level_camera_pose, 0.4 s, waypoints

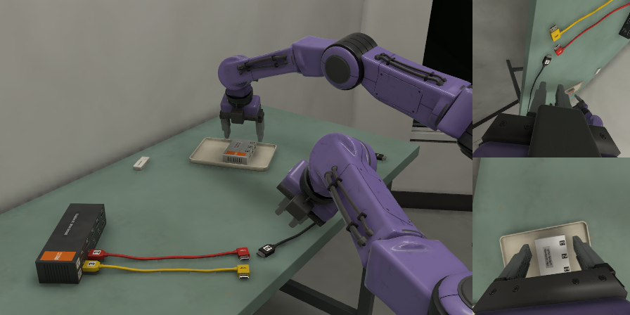R 23 546 1291, 10 93 36, 97 0 -26, 82. L 97 481 779, -26 76 59, -74 -55 38, 22. Camera 601, 0 43 90, 100 0 0
R506636573510593536597500474082 L524620445474576559426445538022

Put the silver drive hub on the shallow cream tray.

R511619567510593536597500474082 L525618444474576559426445538022
